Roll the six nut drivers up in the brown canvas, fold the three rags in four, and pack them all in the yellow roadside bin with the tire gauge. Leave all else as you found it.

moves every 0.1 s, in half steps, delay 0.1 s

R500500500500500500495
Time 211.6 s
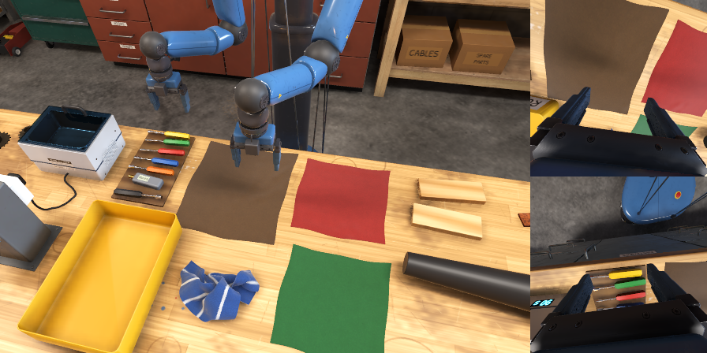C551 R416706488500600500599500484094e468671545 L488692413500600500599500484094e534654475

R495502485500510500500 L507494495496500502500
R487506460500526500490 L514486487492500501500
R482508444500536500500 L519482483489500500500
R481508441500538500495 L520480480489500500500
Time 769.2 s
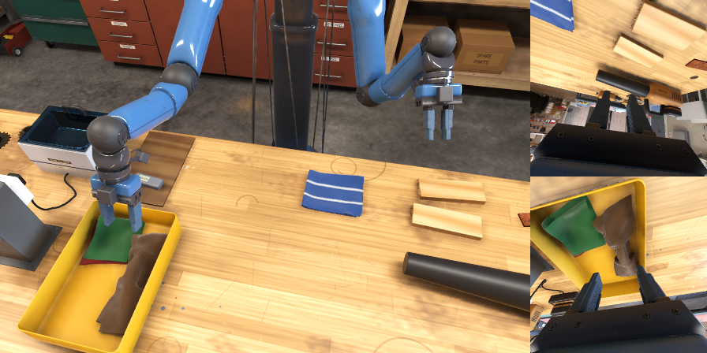C551 R416688368491594468597501475056e440660460 L601674414501571429600500502030e580700494

R581510556512500497500
R551506537507500497500
hold
hold
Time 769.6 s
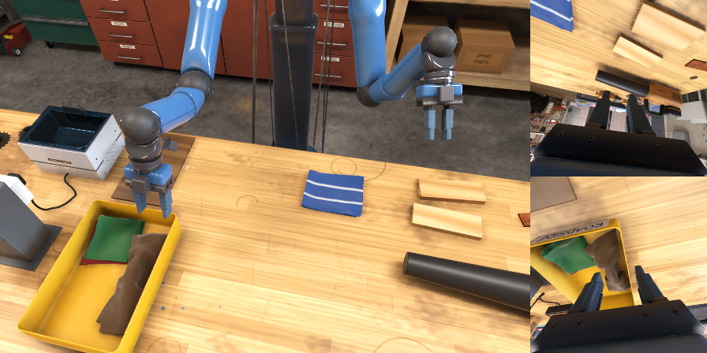C551 R427689375492596473597501475056e445666463 L602674414501571429600501502030e580700494

hold
R500500500
hold
R503498501
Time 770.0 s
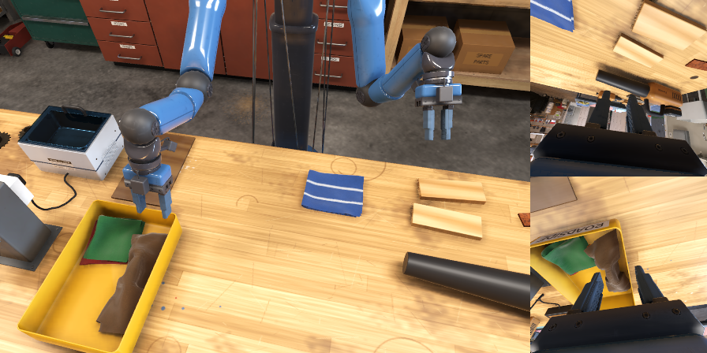C551 R427690375493596473597500475056e445666463 L602674414501571429600500502030e580700494

R502498499
hold
hold
hold
R534506513
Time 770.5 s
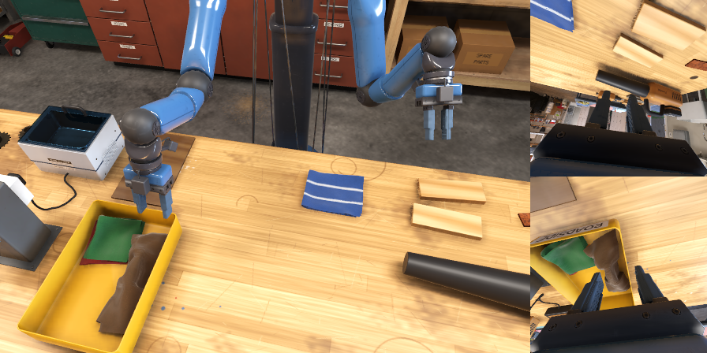C551 R427690375493596473597500475056e445666463 L602674414501571429600500502030e580700494

R570512526
R584516533
R582516532
R579518531498500501500
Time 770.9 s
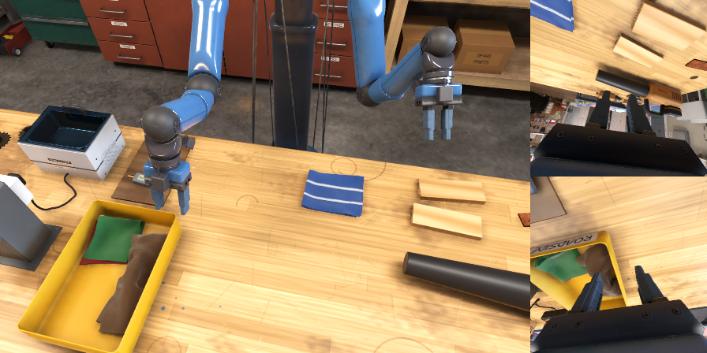C551 R442692380492596473597501475056e454673468 L602674414501571429600500502030e580700494

R579518531
R579516531
R579516531500500500500
R581518534
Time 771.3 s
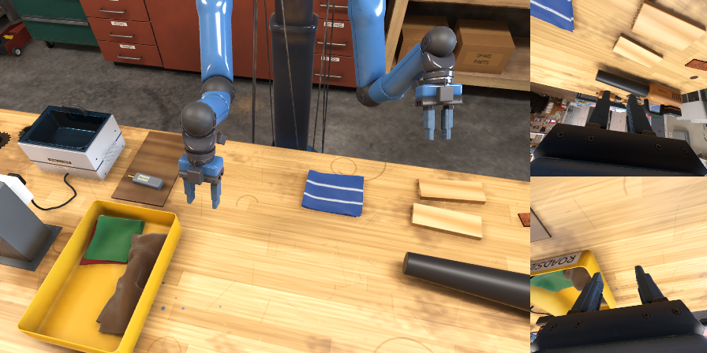C551 R459696387492596472597501475056e462680474 L602674414501571429600500502030e580700494

R581520536499500498500
R582520538
R580520539499500498500
R580520539
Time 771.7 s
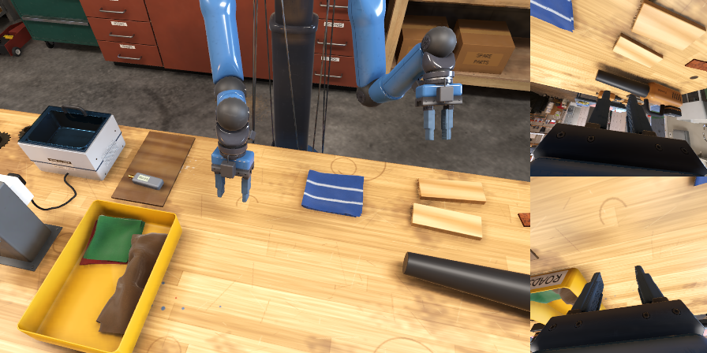C551 R477701395492595471597500475056e470685481 L602674414501571429600500502030e580700494

R580520539499500498500
R580520539
R580522539499500498500
R580520539
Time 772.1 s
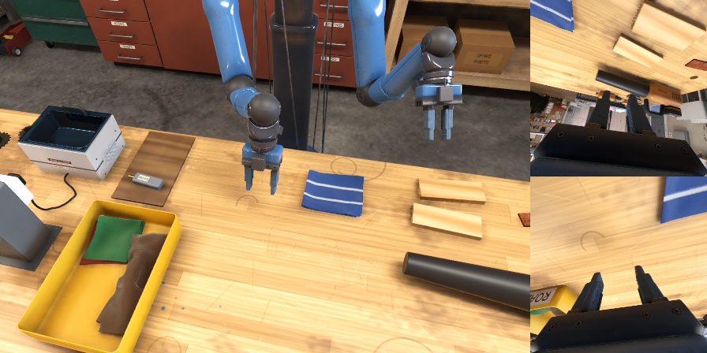C551 R495705403493595470597499474056e477688487 L602674414501571429600500502030e580700494

R580520539499500498500
R582520538
R578522538499498498500
R560524533
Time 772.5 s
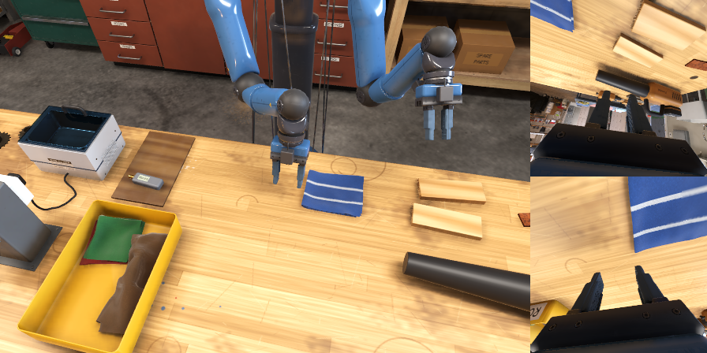C551 R513710411494595470597498475056e483690493 L602674414501571429600500502030e580700494

R542524525501500497500
R533524520
R532524519501500497500
R533524520501500497500
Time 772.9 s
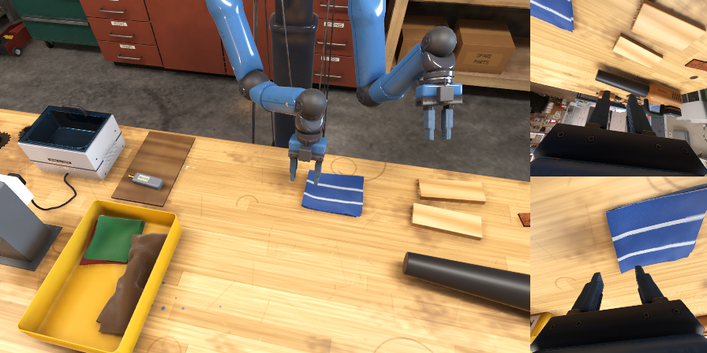C551 R523715417495595470597497475056e486691496 L602674414501571429600500502030e580700494

R533522520501500497500
R521514513
hold
hold
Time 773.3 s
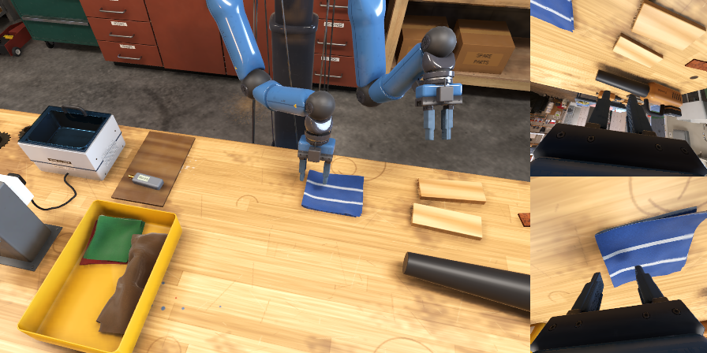C551 R528719420496595470597496474056e487691498 L602674414501571429600500502030e580700494

hold
R498500501
hold
R498500501
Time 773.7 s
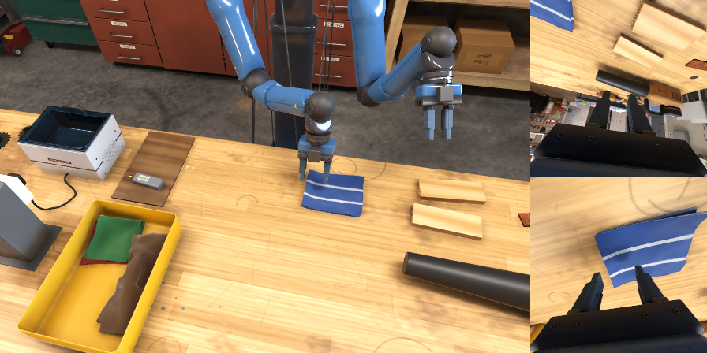C551 R528719420496595470597496475056e486691498 L602674414501571429600500502030e580700494

hold
R497500499
hold
hold
R498510501
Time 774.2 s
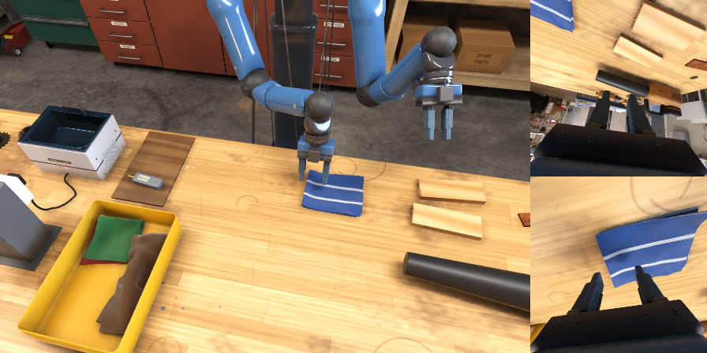C551 R528719420496595470597496475056e486691498 L602674414501571429600500502030e580700494

R498520501
R497524499
R497522499
R497520499
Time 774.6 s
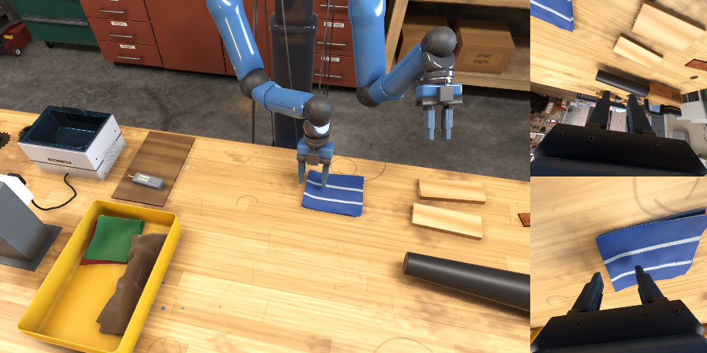C551 R527724419496595470597496474056e485692499 L602674414501571429600500502030e580700494

R500516500
R500512500
R500512500
R500512500
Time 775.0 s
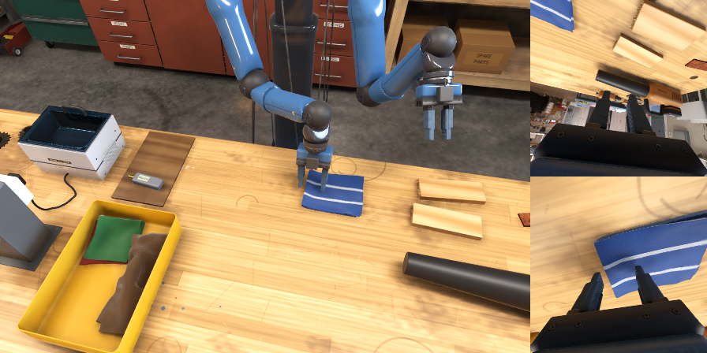C551 R527727419496595470597496474056e485693499 L602674414501571429600500502030e580700494

R498512501
hold
R500502500500500500495
R503500501
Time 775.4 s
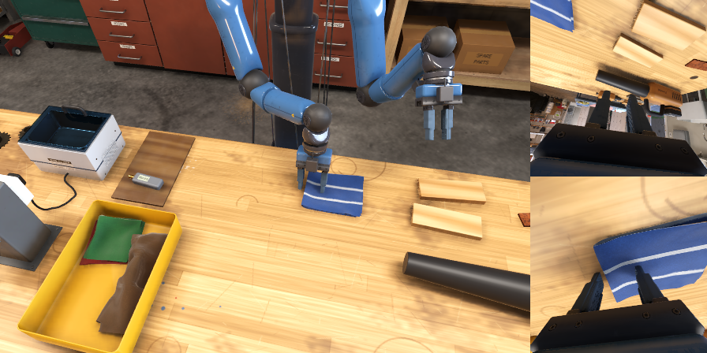C551 R527729419496595470597496475056e484693500 L602674414501571429600500502030e580700494

R504500500500500500490
R505500498
R505500498500500500488
R504500500
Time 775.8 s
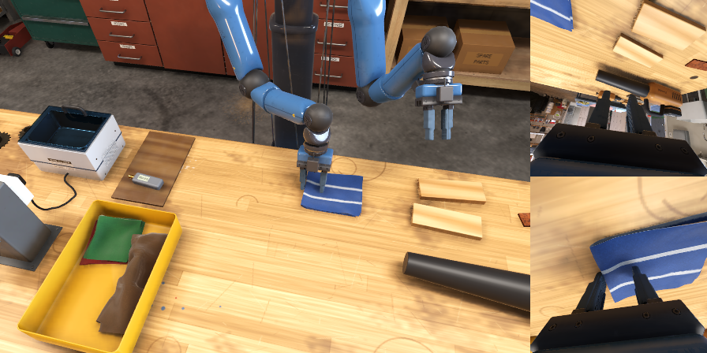C551 R528729419497595470597496474042e485693499 L602674414501571429600500502030e580700494

R504500500499500498495
R506500499
R504500498499500498495
R505500498
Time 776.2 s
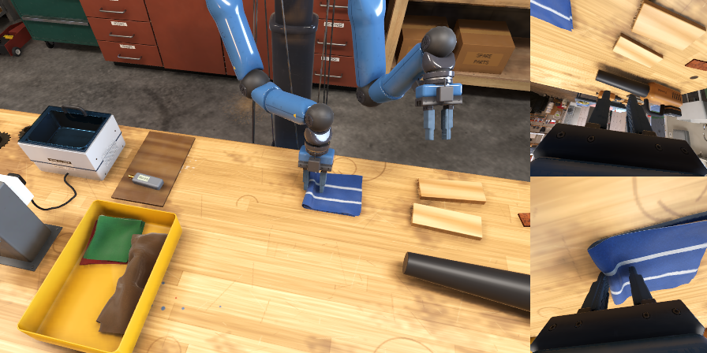C551 R529729419497595470597495475032e485692499 L602674414501571429600500502030e580700494

R505500498501500497495
R506500499
R504500500498500496496
R506500499
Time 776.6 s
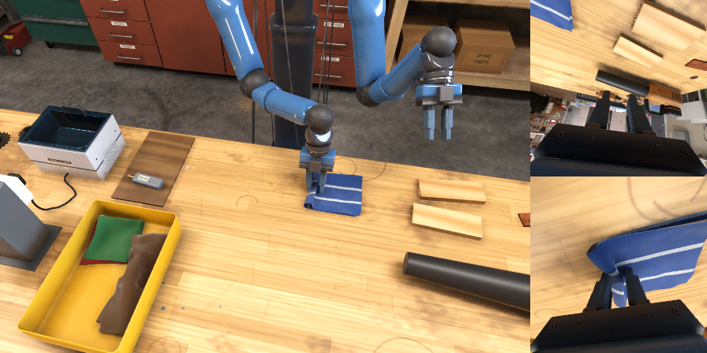C551 R530729419499595470596493474023e485692499 L602674414501571429600500502030e580700494

R504500498498500496494
R505500498499500494500
R505500498499500494496
R504500498
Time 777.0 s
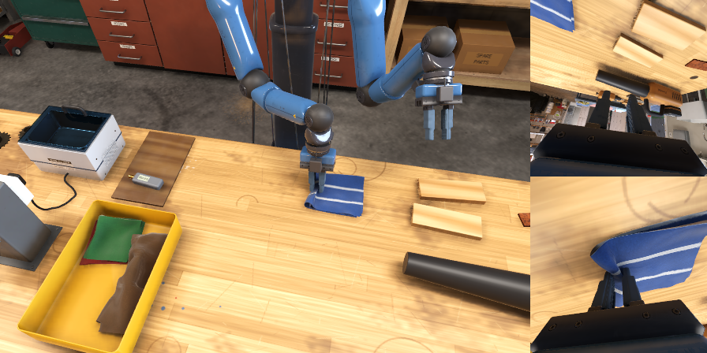C551 R531729418503595469596489474014e485693499 L602674414501571429600500502030e580700494

R504500500
R504500500500500500493
R502500499500500500493
R500500500500500500495
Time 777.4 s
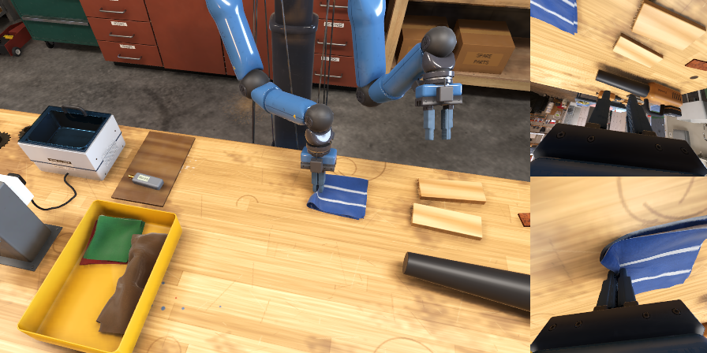C551 R532729418503595469596488475005e485692499 L602674414501571429600500502030e580700494

hold
hold
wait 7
R498500501500500500513
R498500501500500500520
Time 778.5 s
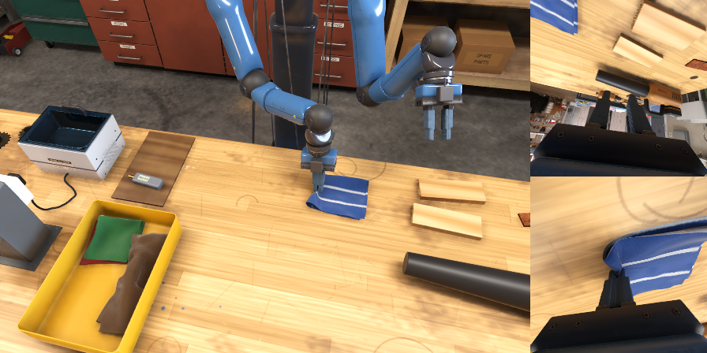C551 R532729418503595469596488475003e485693499 L602674414501571429600500502030e580700494

R495500502501500502500
R492500501500500504522
R492500501501500506500
R495500502501500506508
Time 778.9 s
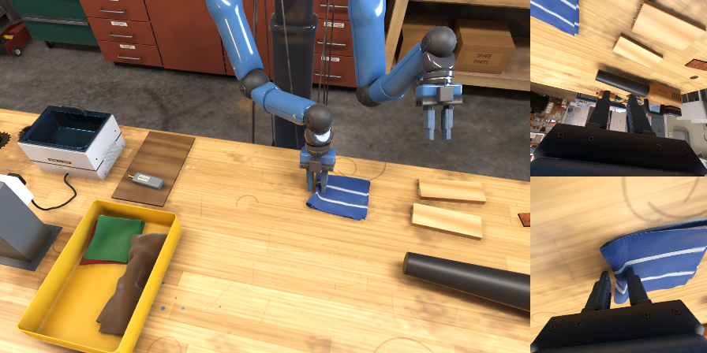C551 R531729418501595469596491474030e485693499 L602674414501571429600500502030e580700494

R495500502502500505500
R492500501502500504506
R490498502502500504500
R492498501502500504508
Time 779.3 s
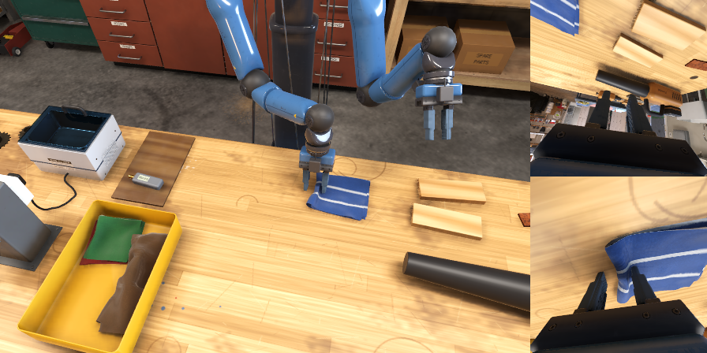C551 R529729419498596471597495475044e485692499 L602674414501571429600500502030e580700494

R492500501
R493500503499500503505
R495492502501500502500
R498486501502500499506
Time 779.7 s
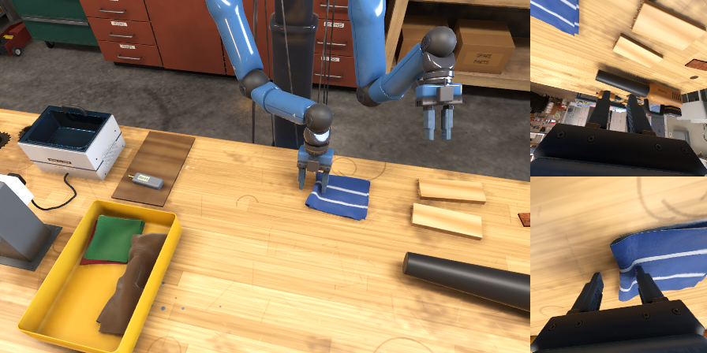C551 R528728419496596471597496475057e485692499 L602674414501571429600500502030e580700494

R500482500502500499500
R500484500503500501507
R502490499
R505494496502500499507
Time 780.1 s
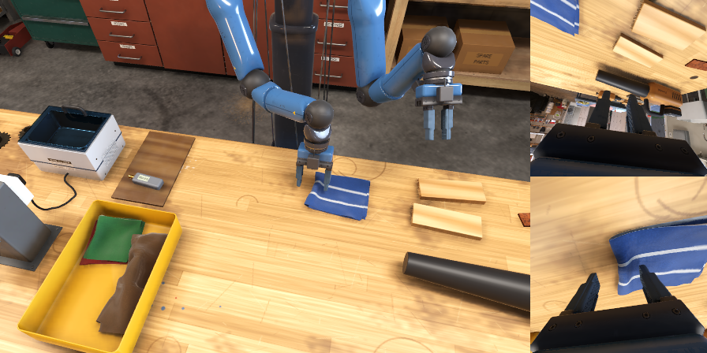C551 R528725419496596473597497474070e486692498 L602674414501571429600500502030e580700494

R507496497
R507498497503500501508
R505500498
R505498498
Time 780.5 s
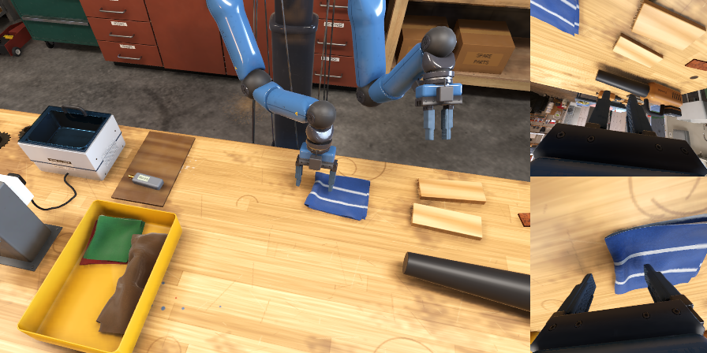C551 R529725418496596474597497474085e487690496 L602674414501571429600500502030e580700494

hold
hold
hold
R510502498500500500497
R519502494500500500495
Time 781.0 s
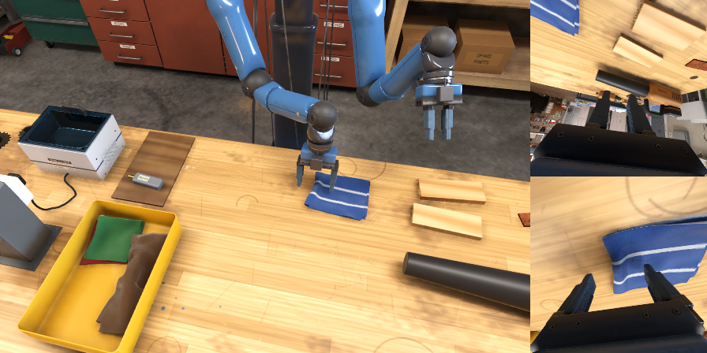C551 R530725418496596474597497474085e488690496 L602674414501571429600500502030e580700494

R523502492
R521502493
R513504494
R504510498
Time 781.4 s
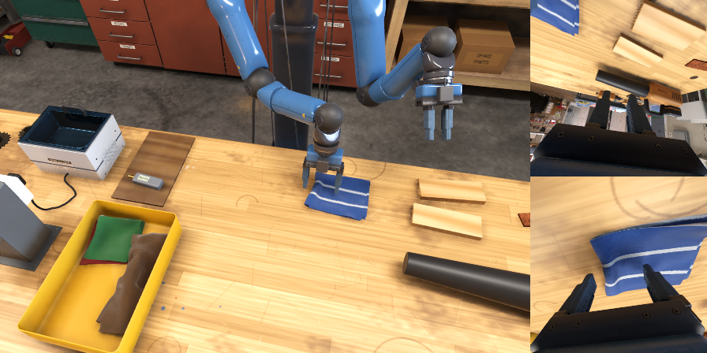C551 R534725416496596474597498474080e490688494 L602674414501571429600500502030e580700494

R500512500
R498512501
R498512501
R500510500
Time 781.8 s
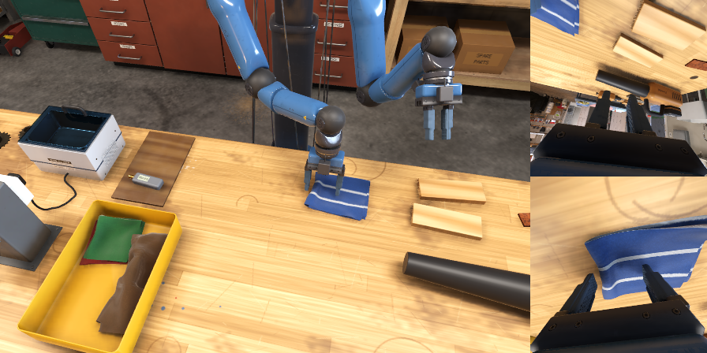C551 R534728416496596474597497474080e490688494 L602674414501571429600500502030e580700494

R500506500
R501502502500500500496
R503500501
R504500498500498500492
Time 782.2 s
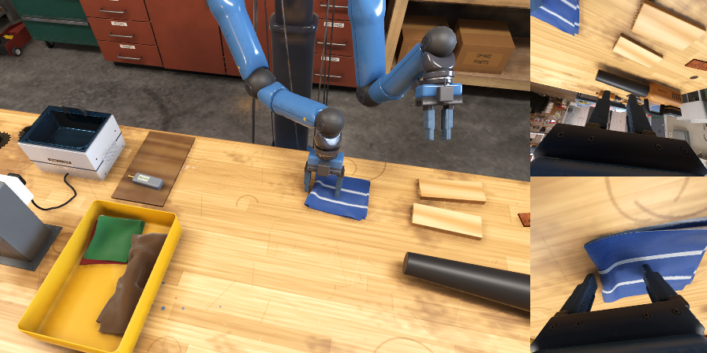C551 R535729416496596474597497474080e490688494 L602674414501571429600500502030e580700494

R505502498
R504502500500500500494
R504500500
R504500498500500500496
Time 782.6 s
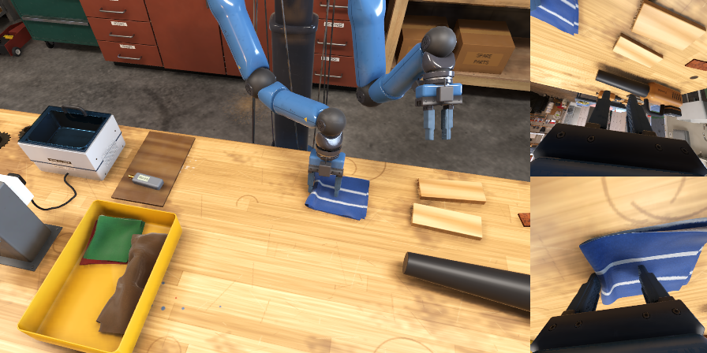C551 R536729416496596474597497475066e491688494 L602674414501571429600500502030e580700494

R504502500
R504502500500500500495
R506500499
R505500498500500500496
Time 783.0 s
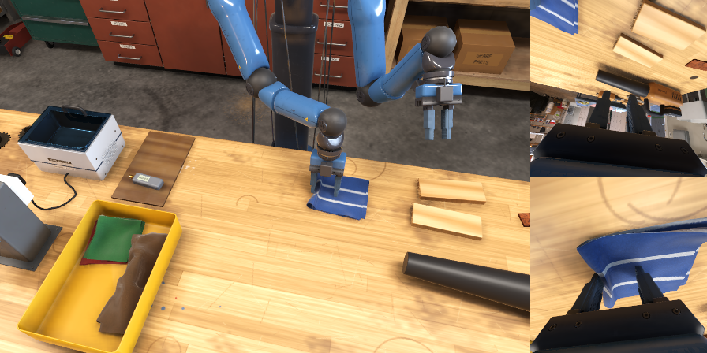C551 R537729416497596474597497475057e491687494 L602674414501571429600500502030e580700494

R505500498
R504500498500500500496
R506502499
R506502499499500498500
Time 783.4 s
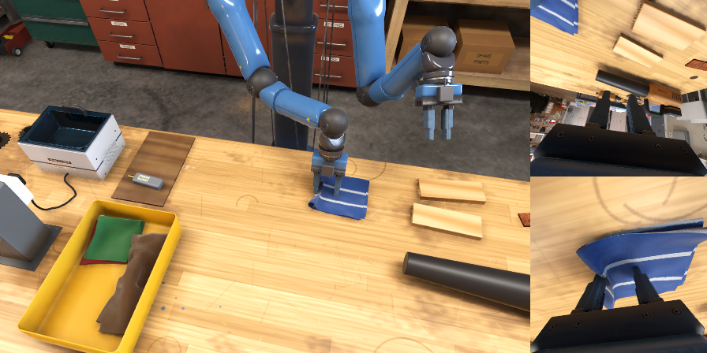C551 R538729416497596474597496475049e492687493 L602674414501571429600500502030e580700494

hold
hold
R502500499500500500495
R504500498500500500490
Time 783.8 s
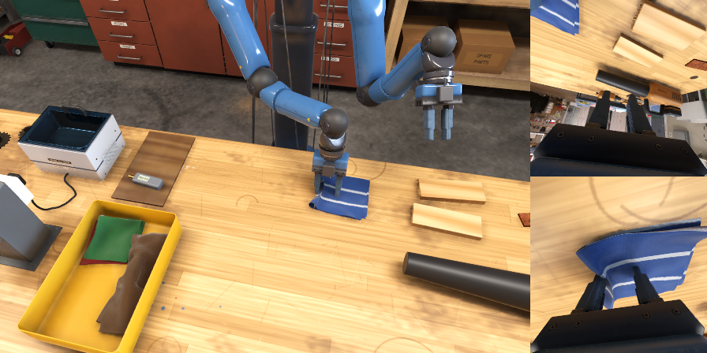C551 R538729416498596473597495475044e492687493 L602674414501571429600500502030e580700494

R504502498
R504502498499500498497
R505500498
R504500498501500497495
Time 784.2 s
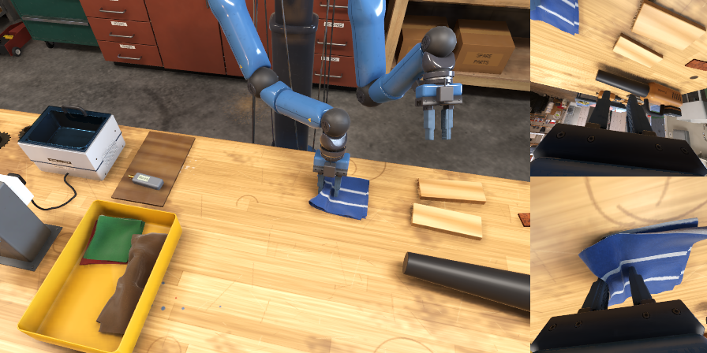C551 R539729415499596473597494475036e492687493 L602674414501571429600500502030e580700494

R504502500
R504502498499500498496
R506500499
R504500500498500496495
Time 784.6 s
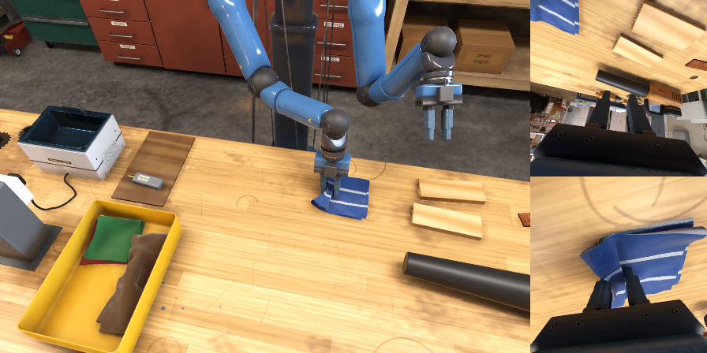C551 R540729415500596473597493475027e492686493 L602674414501571429600500502030e580700494

R505502498
R504502498498500496496
R506500499500500496500
R506500499500500496494
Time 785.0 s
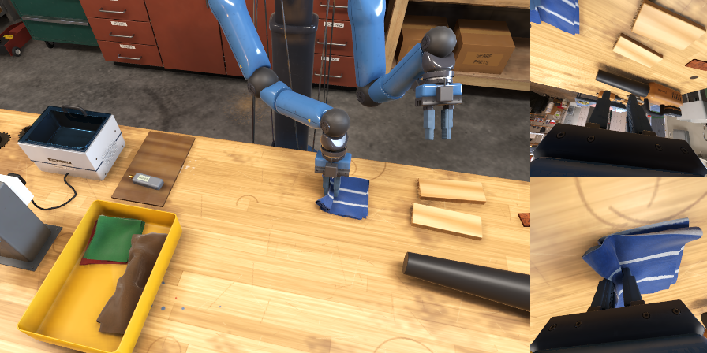C551 R541729415503596472596490475019e492687493 L602674414501571429600500502030e580700494

R505500498
R504500498
hold
hold
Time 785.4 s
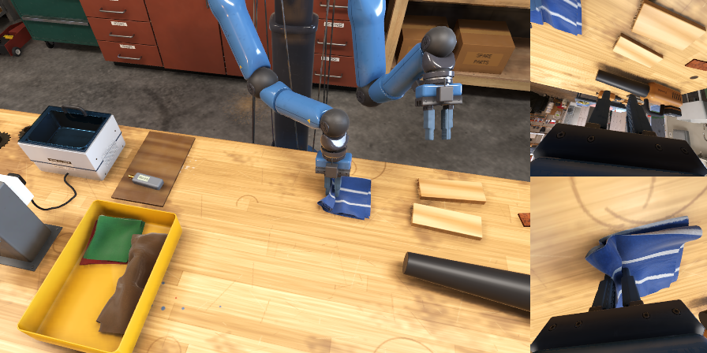C551 R542729414504596472596489475016e492687493 L602674414501571429600500502030e580700494

R500500500500500500490
hold
R500500500500500500493
R500500500500500500493
R500500500500500500493
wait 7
R502502499
hold
hold
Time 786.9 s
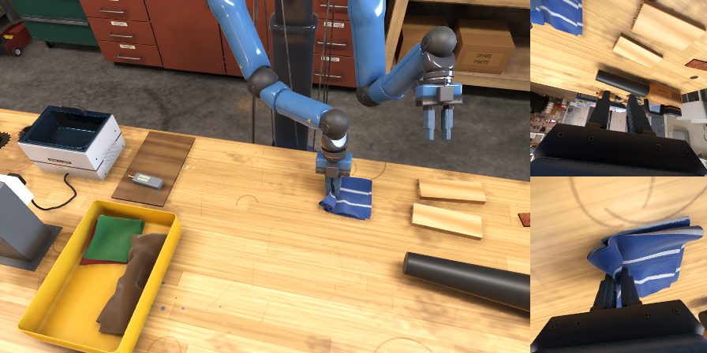C551 R543729414504596473596489475014e492686493 L602674414501571429600500502030e580700494

hold
R504486498497500503500
R507472497
R509466496496500506500
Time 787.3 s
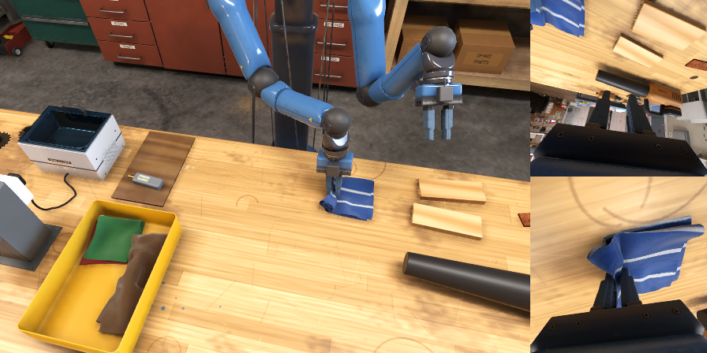C551 R543726414503596471596490475014e493686492 L602674414501571429600500502030e580700494

R507466497496502506500
R507464497496502506500
R507464495496500506500
R502460490494500507500
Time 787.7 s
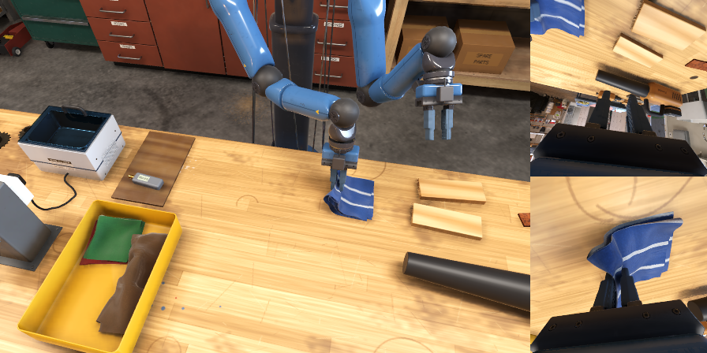C551 R545719413498595468597494475014e497683491 L602674414501571429600500502030e580700494

R498454486494500507500
R495452485492500508500
R496452482492500508500
R495454485493500510500
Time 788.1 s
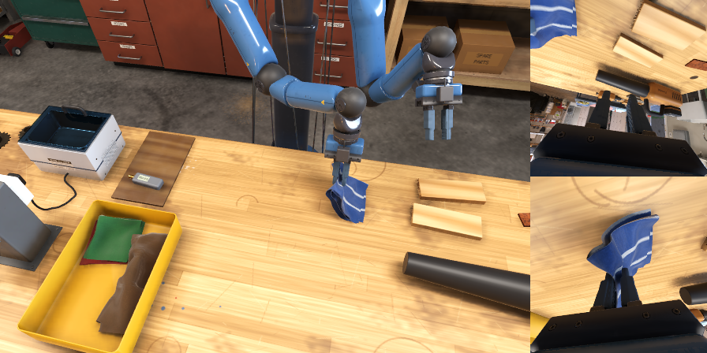C551 R544709410493593464597498475014e499680488 L602674414501571429600500502030e580700494

R493454484493502510500
R483462481
R474470476496500502500
R467476475
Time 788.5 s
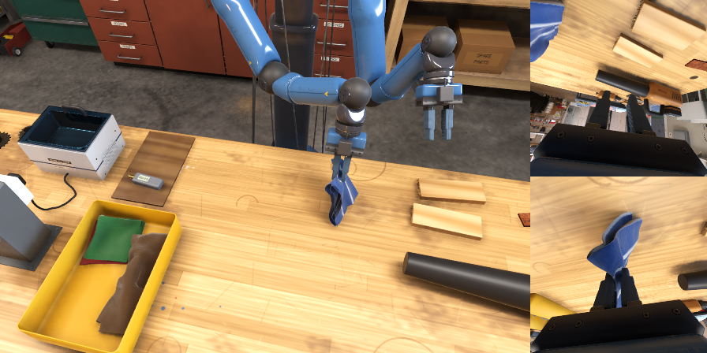C551 R541700405489591460597501474014e500677486 L602674414501571429600500502030e580700494

R465476474
R465474476498500501500
R465474476
R467474475
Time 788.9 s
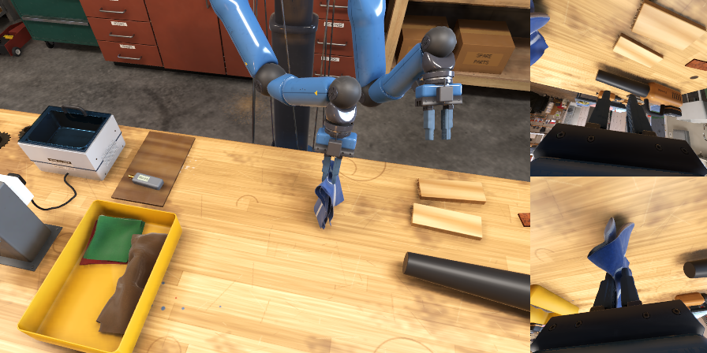C551 R533695400488591459597501475014e498676482 L602674414501571429600500502030e580700494

R467474475498500501500
R468476477
R465476476498500501500
R465476476
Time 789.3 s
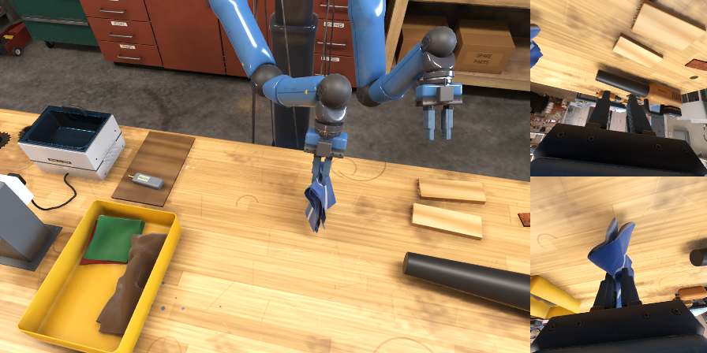C551 R526690394488590458597501475014e495674478 L602674414501571429600500502030e580700494

R465476476
R460480478
R454484481
R450488480502500499500
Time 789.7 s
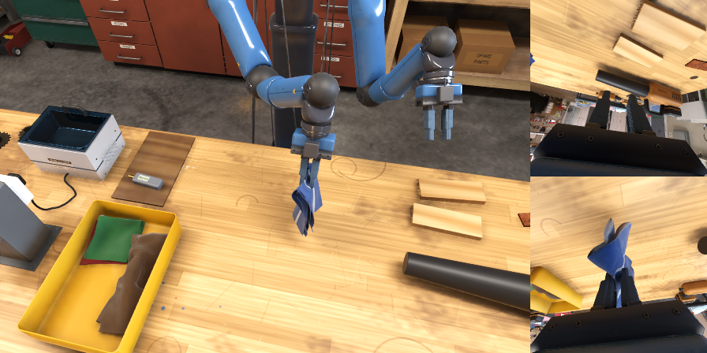C551 R517685389488590458597501475014e491673475 L602674414501571429600500502030e580700494

R453490483
R472494491502500499500
R490498498
R500498500
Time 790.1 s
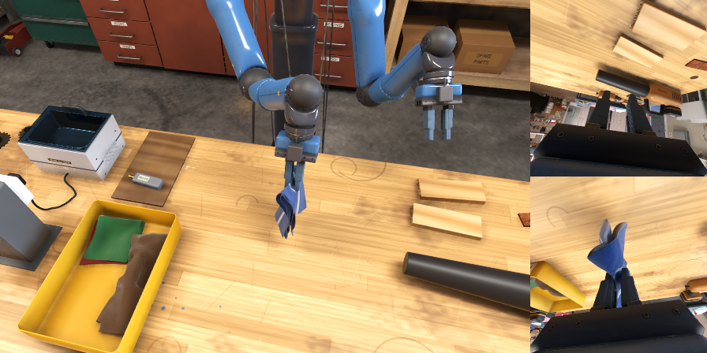C551 R510684387489591459597501475014e488672473 L602674414501571429600500502030e580700494

hold
hold
hold
R479494492
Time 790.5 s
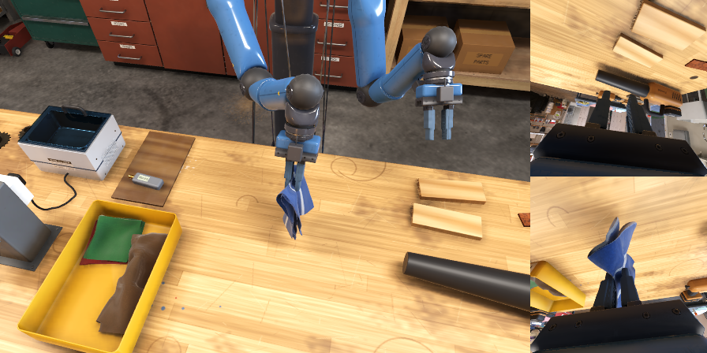C551 R511684387489591459597501475014e488672473 L602674414501571429600500502030e580700494

R458490484502500499500
R448488481504500498500
R448488481
R450488480503500501500
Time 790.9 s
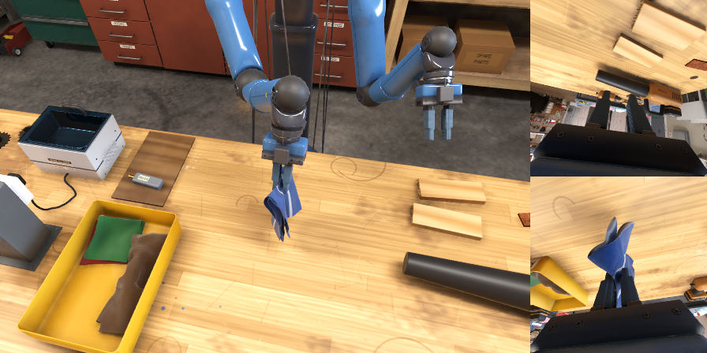C551 R500682383489591461597500475014e483671470 L602674414501571429600500502030e580700494

R450488480503500501500
R450488480502500499500
R450488480502500499500
R451488482
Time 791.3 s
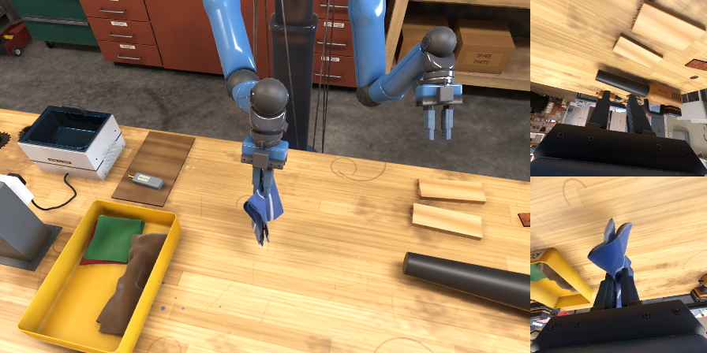C551 R489679379490592462597501475014e478669466 L602674414501571429600500502030e580700494

R451490482503500501500
R452492486
R454494490502500499500
R455496491502500499500
